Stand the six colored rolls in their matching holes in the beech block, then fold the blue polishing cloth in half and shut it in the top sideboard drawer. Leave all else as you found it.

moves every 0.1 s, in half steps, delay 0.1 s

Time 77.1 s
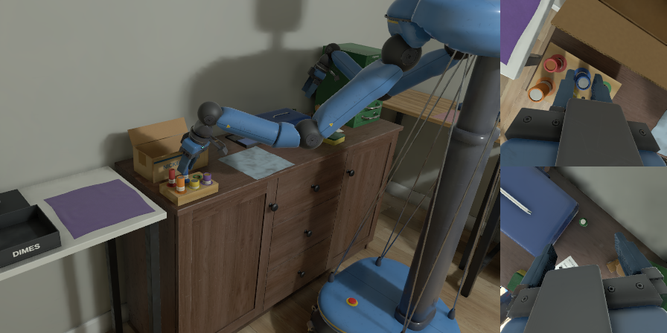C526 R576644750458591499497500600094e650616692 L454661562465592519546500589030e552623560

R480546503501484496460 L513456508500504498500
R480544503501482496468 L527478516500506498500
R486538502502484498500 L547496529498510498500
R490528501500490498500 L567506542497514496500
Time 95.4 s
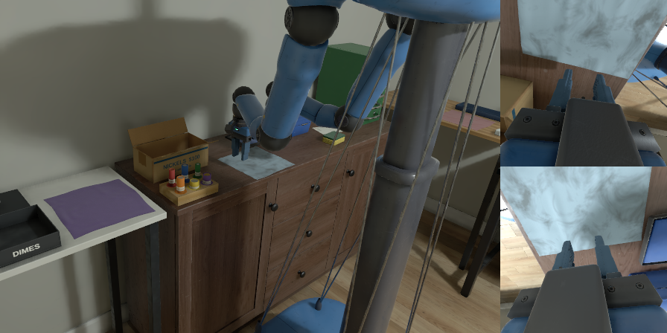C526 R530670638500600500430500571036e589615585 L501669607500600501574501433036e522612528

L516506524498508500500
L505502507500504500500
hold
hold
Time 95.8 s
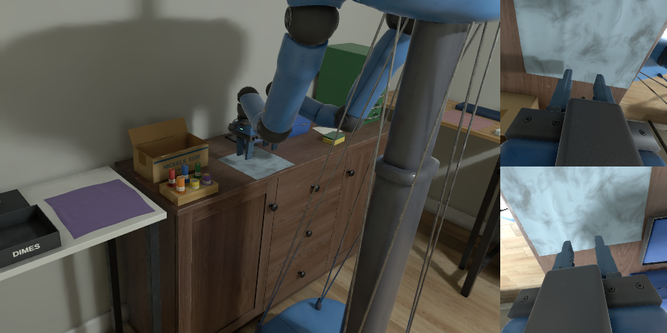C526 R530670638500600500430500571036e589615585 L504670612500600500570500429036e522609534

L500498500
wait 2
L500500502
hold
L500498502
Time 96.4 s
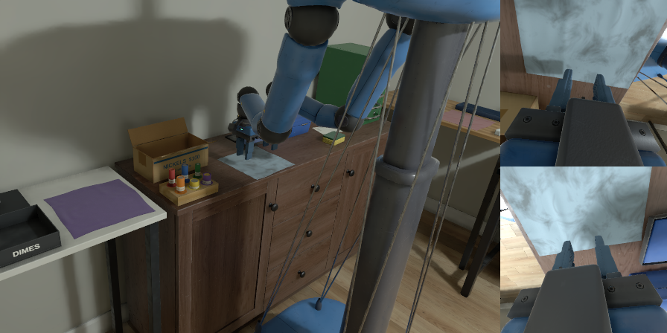C526 R530670638500600500430500571036e589615585 L504670612500600500570500429036e522609534

hold
hold
R500512500 L500512500
R500526500500498500500 L500526500
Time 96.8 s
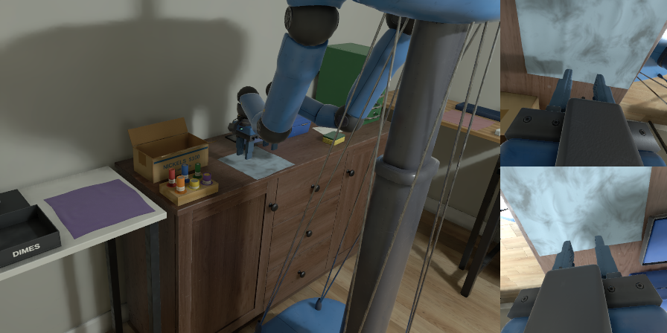C526 R530670638500600500430500571036e589615585 L504670612500600500570500429036e522609534

R500538502 L500538500
R500542502 L500542500
R500536502 L500538500500498500500
R500526500502500500493 L500528500500498500493
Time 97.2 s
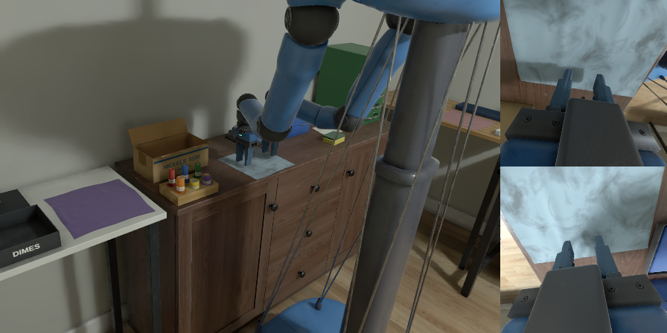C526 R530678638500600500429500571036e589615585 L504678612500600500570500429036e522609535

R502514500 L502514500
R502504498500500500490 L502504498500500500485
R504504497 L504504497
R504504497500500500490 L504504497500500500490
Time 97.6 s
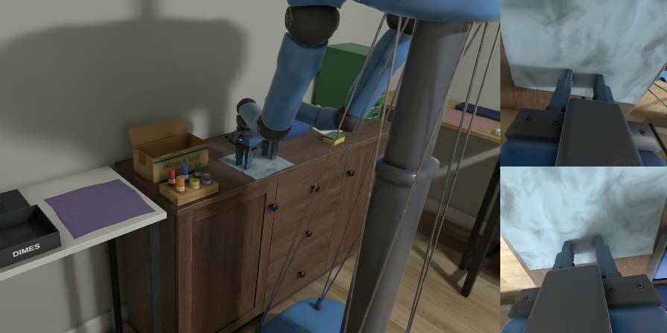C526 R530681638500600500429500571032e589615585 L504681612500600500571500430034e522608536

R504504497500500500490 L502504498500500500490
R504504497500500500490 L503504495500500500490
R504504497500500500492 L503504495500500500490
R504504497500500500494 L503504495500500500490
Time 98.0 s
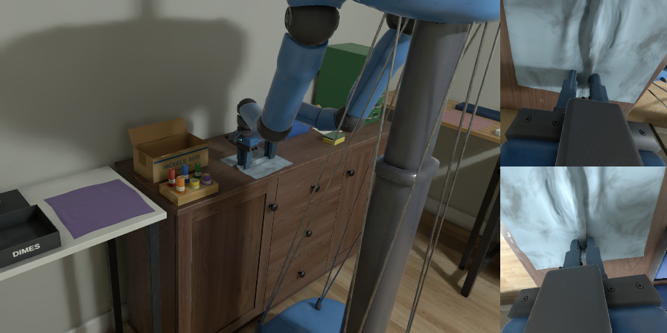C526 R530681638500600501429499571012e590616585 L504681612500600501571500430023e522609535

R504504497 L504504497500500500494
R504504497 L504504497498500500495
R505504495 L503504495498500500495
L503504495500500500493
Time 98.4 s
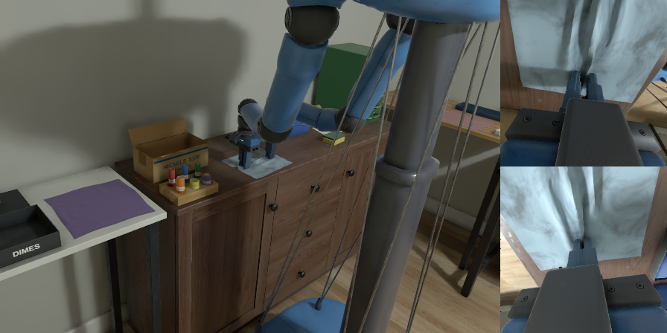C526 R531681637499600501429499571004e590616584 L505681612500600500571500430013e523609535

L501504496500500500493
L500504498500500500495
hold
hold
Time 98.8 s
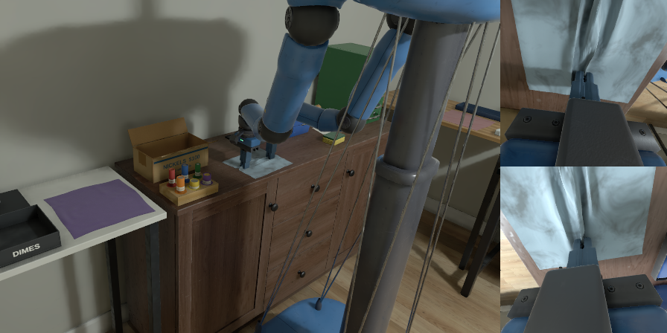C526 R531681637499600501429499571004e591616584 L505681611500600501571501430003e523609534

hold
hold
hold
R504486497 L501486496500500500500
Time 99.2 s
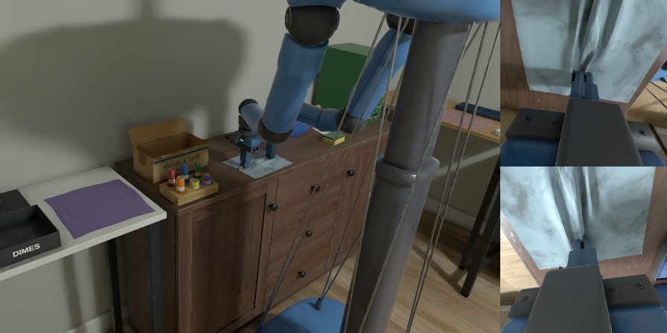C526 R531681637499600501429499571004e591616584 L505681611500600501571501429002e523609534

R505466495502500502500 L501466494502500502500
R503444495505500503495 L503444493503500504500
R505430491505500505500 L507430491503500506500
R510424486505500505500 L510424488505500507500
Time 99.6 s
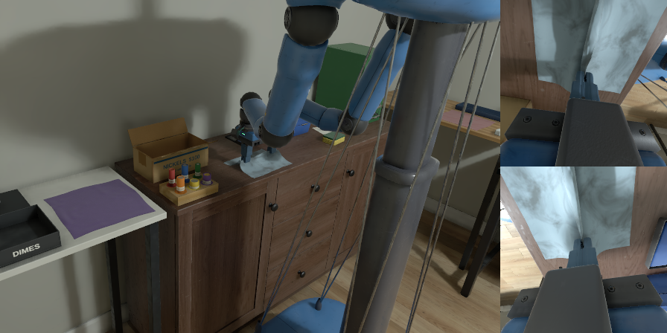C526 R532672636498600503429496571003e593617582 L506672610498600503571503430002e524611531

R519426481505500505500 L517428479507500507500
R528436472507500507500 L528436470507500507500
R539450462507500507500 L539450462505500507500
R546472455505500505500 L546472455505500505500
